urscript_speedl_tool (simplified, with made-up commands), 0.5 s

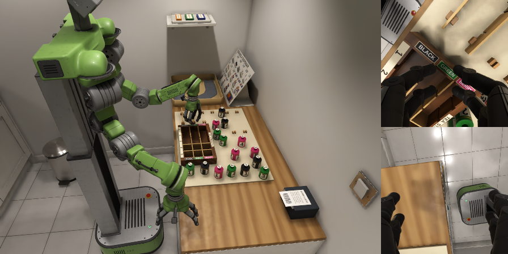R -50 859 494, 0 100 0, -100 0 0, 126, tips 18 -74 147, 18 74 147, -18 74 147, -18 -74 147. L 14 893 1155, 0 100 0, 68 0 73, 24, tips 18 20 146, 18 -20 147, -18 -20 146, -18 20 146. Base. Camera 992, 0 63 77, 100 0 0

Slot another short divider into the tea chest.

right: speedl(in_tool([0.000, 0.000, 0.000, 0.00, 0.00, 0.00]), a=5)
right: rq_move(0)
right: set_thumb([0.000, 0.000, 0.000])
right: set_index([0.000, 0.000, 0.000])
right: set_middle([0.000, 0.000, 0.000])
right: set_ring([0.000, 0.000, 0.000])
left: speedl(in_tool([0.086, 0.090, -0.001, 0.01, 0.00, 0.72]), a=5)
left: rq_move(206)
left: set_thumb([0.000, 0.000, 0.000])
left: set_index([0.000, 0.000, 0.000])
left: set_middle([0.000, 0.000, 0.000])
left: set_ring([0.000, 0.000, 0.000])
set_base([0.000, 0.000, 0.000])
